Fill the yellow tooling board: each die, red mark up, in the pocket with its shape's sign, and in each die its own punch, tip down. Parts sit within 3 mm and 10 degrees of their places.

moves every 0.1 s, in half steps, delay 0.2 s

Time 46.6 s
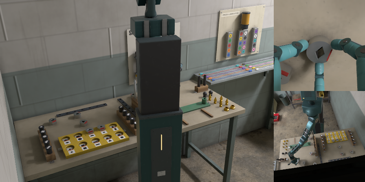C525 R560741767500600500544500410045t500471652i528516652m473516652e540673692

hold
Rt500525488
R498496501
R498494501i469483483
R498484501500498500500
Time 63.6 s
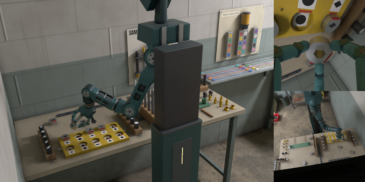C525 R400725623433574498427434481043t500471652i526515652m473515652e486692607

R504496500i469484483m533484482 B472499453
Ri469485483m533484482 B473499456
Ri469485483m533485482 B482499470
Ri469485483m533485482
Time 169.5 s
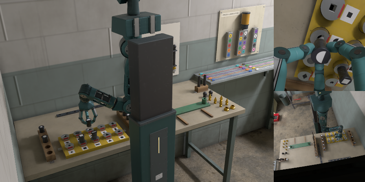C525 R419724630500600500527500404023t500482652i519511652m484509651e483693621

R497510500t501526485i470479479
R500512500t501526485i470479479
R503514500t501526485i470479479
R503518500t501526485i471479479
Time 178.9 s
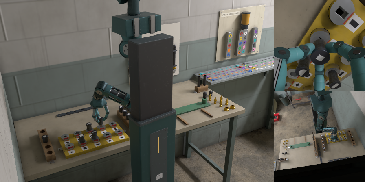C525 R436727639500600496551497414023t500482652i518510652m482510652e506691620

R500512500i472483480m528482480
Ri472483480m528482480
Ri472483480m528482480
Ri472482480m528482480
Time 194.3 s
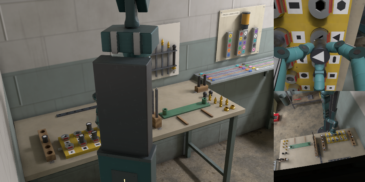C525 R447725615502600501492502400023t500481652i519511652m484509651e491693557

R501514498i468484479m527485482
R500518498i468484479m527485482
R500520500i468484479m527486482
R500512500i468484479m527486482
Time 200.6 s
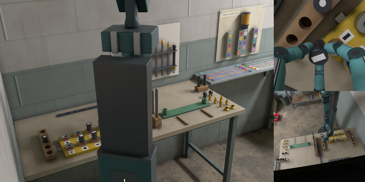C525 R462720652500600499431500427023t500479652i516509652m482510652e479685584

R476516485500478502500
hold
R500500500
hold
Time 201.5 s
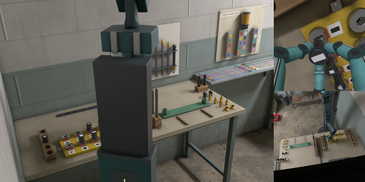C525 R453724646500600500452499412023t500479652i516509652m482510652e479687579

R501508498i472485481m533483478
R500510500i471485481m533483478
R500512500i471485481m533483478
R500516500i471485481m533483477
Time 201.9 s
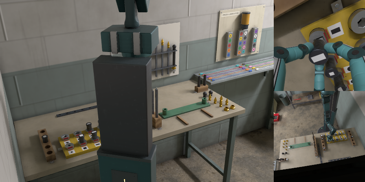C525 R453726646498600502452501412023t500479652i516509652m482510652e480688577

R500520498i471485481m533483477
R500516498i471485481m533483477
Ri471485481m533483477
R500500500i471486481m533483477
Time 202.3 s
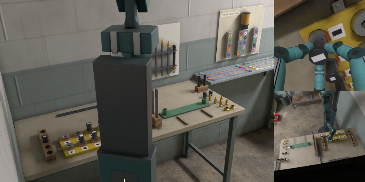C525 R453731646499600502452501412023t500479652i516509652m482510652e481688576

Ri471486481m533483477
Ri471486481m533484477
R500500500t500514494i484492492m518491491
R500504500t500499500i499500500m501500500
R500504500i501500500m499500500
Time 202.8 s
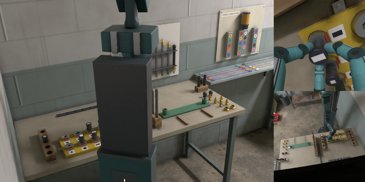C525 R453731646498600502452501412023t500479652i516509652m482510652e481688576

Rt500499500i501501500m499501500
Rt500499499i501501499m499501499
Rt500498500i502501500m498501500
Rt500491500i509505500m492504500
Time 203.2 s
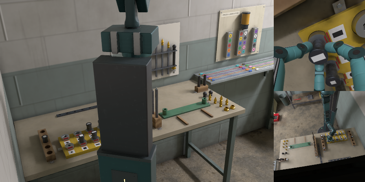C525 R453731646498600502452501412028t500477653i518510652m480511653e481688576

Rt500486500i514508500m488507500
R502490500t500487500i513508500m488507500
R500474500
R500460500
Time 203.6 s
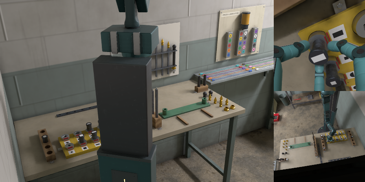C525 R453731646498600502452501412049t500466652i528516652m472516653e481688576

R501456498
R521460493
R550468484498500500500
R580482475
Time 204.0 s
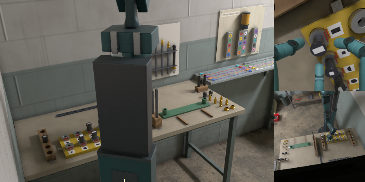C525 R455722646498600502452501412061t500461652i534519652m466520653e480688577

R603496466498498500500
R612504460498500499500
R609506458
R592510462499500496500
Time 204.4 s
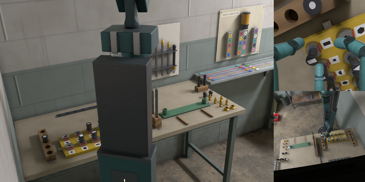C525 R473720640498600500452499412061t500461652i534519652m466520653e490692568

R567516472499500496500
R541516482
R517508492
R504502499
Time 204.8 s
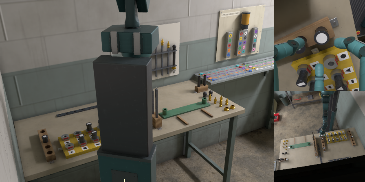C525 R491723632499600500452499412061t500461652i534519652m466520653e495693558

hold
hold
R498512500t500505500i496498500m505497500
R497526503
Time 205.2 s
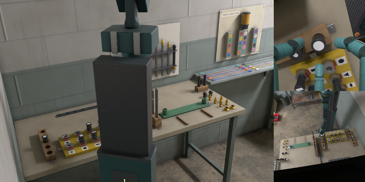C525 R492723632500600500452500412061t500461652i534519652m466520653e495693558

R499534502t500505500m505497500
R500536500t500505500i496498500m505497500
R500532500t500505500i496498500m505497500
R500526500t500505500m505497500
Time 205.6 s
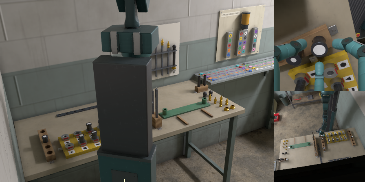C525 R491730632500600500452499412050t500467652i530517652m472516653e496693556

R500514500t500505500i496498500m505497500
Rt500505500i496498500m505497500
Rt500505500m505497499
Rt500505500i496498500m505497499
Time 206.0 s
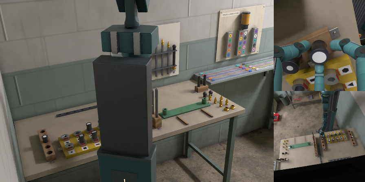C525 R491733632500600500452500412037t500474652i525515652m478513653e496693555

Rt500505500i496498500m505497500
Rt500505500
Rt500499500i496498500m499500500
Ri496498500
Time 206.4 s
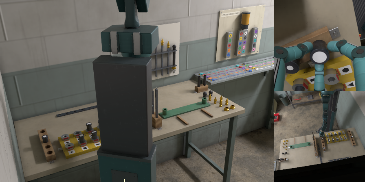C525 R491733632500600500452500412028t500479653i521512652m482511653e496693555

Rt500502499i499500500m503499499
Rt500512496i490494495m514492494
Rt500518492i483490490m521488489
Rt500519491i480488488m523487487
Rt500519491i479488488m523487486
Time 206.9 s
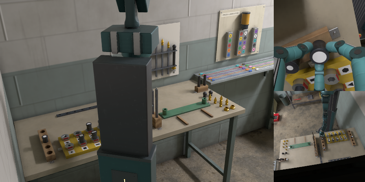C525 R491733632500600500452500412024t500480652i519511652m483510652e496693555

R500496500i479488488m524486486
R500490500t500519490m524486485
R500476500t500521489i477487486m526485483
R498464500t500522489i475486485m528484482
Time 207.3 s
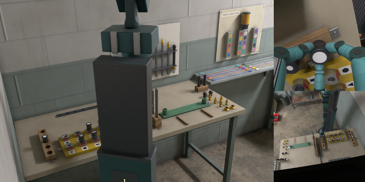C525 R491733632500600500452500412024t500480652i518511651m483510652e496693555

R494458501t500524487i473484482m530483479
R486458501t500525486i472484481m531482478
R459460501498500500500
R429464502496498501500
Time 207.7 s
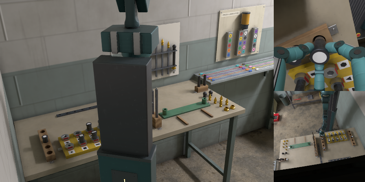C525 R491726632500600500452500412023t500480652i518510651m483510652e495693558

R400468501494498501500
R383472499495498503500
R378474496497498503500
R379476491
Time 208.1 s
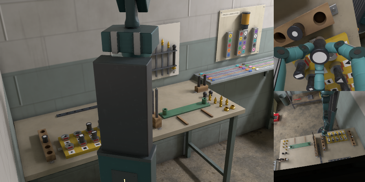C525 R473719632499600497453497412023t500480652i518510651m483510652e488692567

R378476487499500502500
R378474485
R379476483m532483477
R380480481
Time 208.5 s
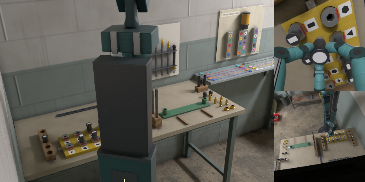C525 R446714630498600496453495412023t500480652i518510651m483510652e475687575

R380490477500502502500
R383502476502502501500m532483477
R396528477504502499500m532483477
R413552479503502497500i472484482m532483477
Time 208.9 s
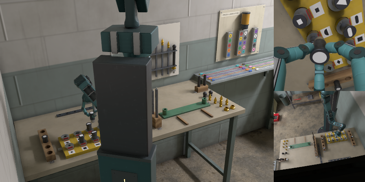C525 R416711625498600497452496412023t500480652i518510651m483510652e459680578

R441558485503502497500m532483477
R467550491m532483477
R489528496m532483477
R498508500m532483477
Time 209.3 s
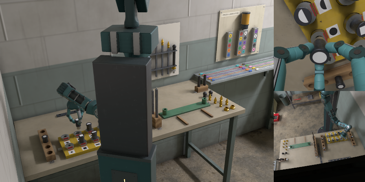C525 R403722622501600499451500413023t500480652i518510651m483510652e451676576

Rm532483477
R502498500m532483477
Ri472485482m532484477
Rm532484477
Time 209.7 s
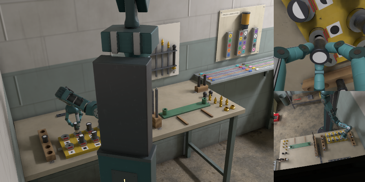C525 R402724622500600499451499413023t500480652i518510651m483510652e451676576

R502498500502500501500m532484477
R500502502503500503500m532484477
R500504502503500503500m532484477
R500508500m532484477
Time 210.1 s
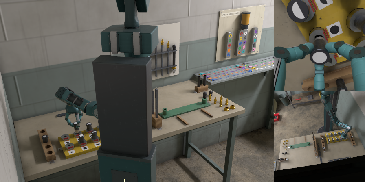C525 R402724622499600500451500413023t500480652i518510651m483510652e451677576

R500510500m533484477
R500512500m533484477
R500514500m533484477
R502520500m533484477
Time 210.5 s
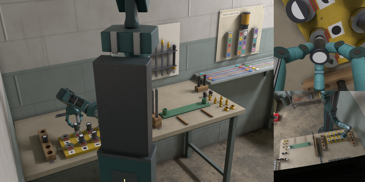C525 R402727622498600501451500413023t500480652i518510651m483510652e452677576

R502516500m533484477
R500506500m533484477
Rm533484477
Ri473485483m533484477
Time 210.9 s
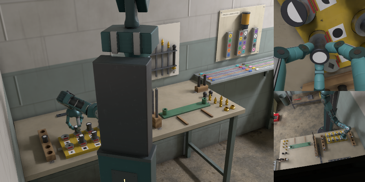C525 R402731622498600501451500413023t500480652i518510651m483510652e452677575

Rm533484477
Rm533484477
R500500500t500520490i479488488m526488484
R500504500t500507497i492496497m510495496
R500504500t500499500i501500500m499500500
Rt500499500
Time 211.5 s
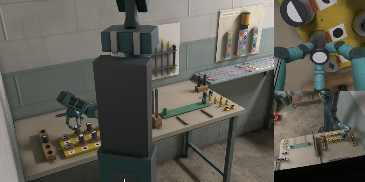C525 R402731622498600501451500413023t500480652i518511651m483510652e452677575

R501502498t500499500i501501500m499501500
Rt500498500i501501500m499501500
Rt500495500i505503500m494503500
R500500500t500488499i510506500m488507499
R500498500t500488500
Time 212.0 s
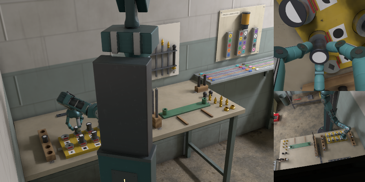C525 R402732622498600501451500413030t500477653i521512652m481511653e452677575

R500482500t500492500m493504500
R500466500
R498460500500498500500
R494460499500494500500
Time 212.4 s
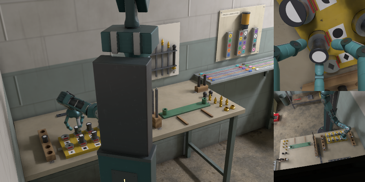C525 R402728622498600501451500413053t500465652i530517652m470517652e452677575

R473462492500482498500i500500501
R451468483498466499500
R425482470498448499500
R407494460498436499500
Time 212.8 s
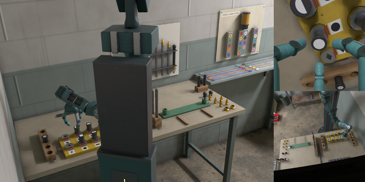C525 R398721621499600501460500408054t500464652i531518652m470518653e448675575

R399500454500432498500
R400502451500430500500
R406504450500432502500
R415506452500438502500
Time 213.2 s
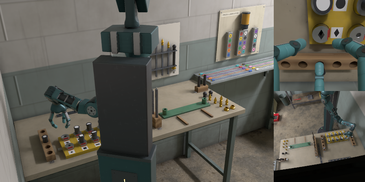C525 R378719612501600499507499400054t500464652i530518653m470518653e439668572

R434514462501452504500
R453522474501466504500
R476516487500482502500
hold
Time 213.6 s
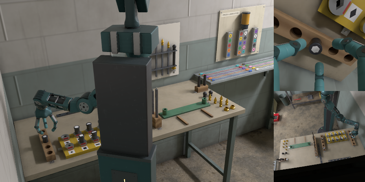C525 R360722602501600500549500413054t500464652i530518653m470518653e432661570

hold
hold
R500514500t500503500i497498500m503499500
R498528500t500505500i495497500m504497500
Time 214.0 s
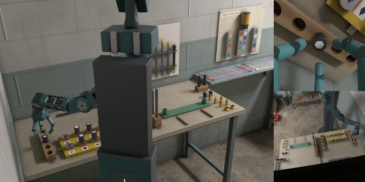C525 R359723602500600500552500414054t500464652i530518653m470518653e432661569

R500534500t500505500
R500536502t500505500i495497500m504497500
R500532500t500505500i495497500m504497500
R500524500t500505500i495497500m504497500
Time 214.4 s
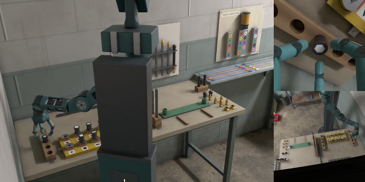C525 R359729602501600500551500414044t500469652i526515653m473515653e430659570

R500512500t500505500i495497500m505497500
R500504500t500505500i495497500m505497500
Rt500505500i495497500m505497500
Rt500505500i499499499m505497500
